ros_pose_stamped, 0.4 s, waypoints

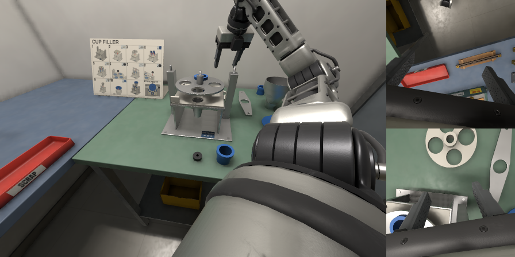R 343 -588 207, 28 -24 -93, -67 -74 -1, 67. L 287 184 357, 0 0 -100, 0 100 0, 110. Base. Head -51 40. Camera 93 -66 340, 48 -60 -64, -78 -62 0
right_pose: {position: {x: 0.3426, y: -0.5879, z: 0.2071}, orientation: {x: 0.916, y: -0.353, z: 0.178, w: 0.064}}
right_gripper: {position: 0.0675}
left_pose: {position: {x: 0.2874, y: 0.1843, z: 0.3567}, orientation: {x: 0.000, y: -1.000, z: 0.000, w: 0.000}}
left_gripper: {position: 0.1100}
base: {forward: 0.0000, left: 0.0000, turn_left: 0.000}
head: {pan: -0.897, tilt: 0.697}

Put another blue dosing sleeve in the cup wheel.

right_pose: {position: {x: 0.3069, y: -0.6900, z: 0.1797}, orientation: {x: 0.809, y: -0.525, z: 0.223, w: 0.144}}
left_pose: {position: {x: 0.2874, y: 0.1842, z: 0.3567}, orientation: {x: 0.000, y: -1.000, z: 0.000, w: 0.000}}
